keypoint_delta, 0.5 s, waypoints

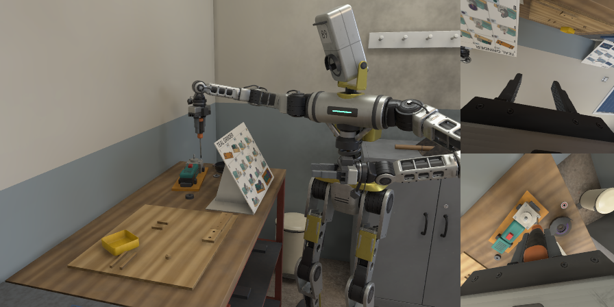R -152 370 1748, -1 100 0, 63 1 78, 29. L 266 368 1105, -99 0 16, -16 0 -99, 60. Base. Camera 584, 0 27 96, 100 1 0

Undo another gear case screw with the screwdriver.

R498500499515500545492500458 L500500500 B500500500
